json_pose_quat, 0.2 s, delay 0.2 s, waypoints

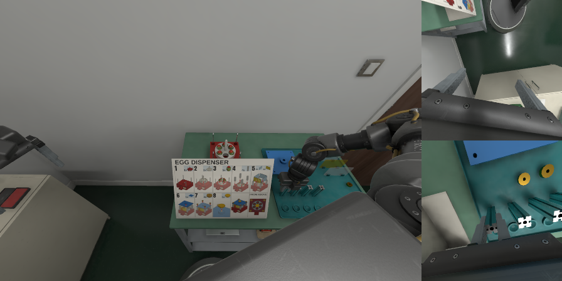R 305 -496 66, 0 0 -100, -38 -92 0, 20. L 430 280 461, 0 0 -100, -71 71 0, 110. Base. Camera 125 -30 775, 63 -26 -73, -38 -93 0
{"right": {"position": [0.305, -0.496, 0.066], "rotation": [0.002, 0.981, -0.196, 0.000], "gripper": 0.020}, "left": {"position": [0.430, 0.280, 0.461], "rotation": [0.001, 0.383, -0.924, -0.001], "gripper": 0.110}, "base": [0.000, 0.000, 0.000]}

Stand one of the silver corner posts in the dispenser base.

{"right": {"position": [0.305, -0.496, 0.072], "rotation": [0.002, 0.981, -0.196, 0.001], "gripper": 0.000}, "left": {"position": [0.430, 0.279, 0.461]}, "base": [0.000, 0.000, 0.001]}
